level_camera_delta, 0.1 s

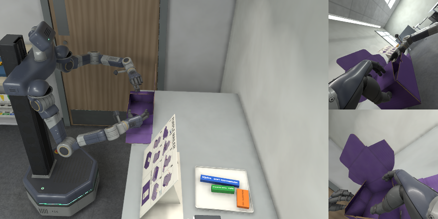R -112 1117 1468, 8 14 99, 99 -9 -7, 86, tips 21 -3 125, 24 97 126, 9 98 125, -10 40 64, -22 39 58. L -133 1105 1679, 36 73 -57, -13 65 75, 56, tips 15 -11 124, 24 -83 125, 6 -82 125, -10 -40 66, -21 -39 59. Base. Camera 2001, 2 60 80, 100 -4 0

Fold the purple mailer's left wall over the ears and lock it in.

R501506501500500501494t495504500i500498500m497497500r500501498l501501498 L505521494514508503499t500500500i501499500m500500500l500500500 B500500500
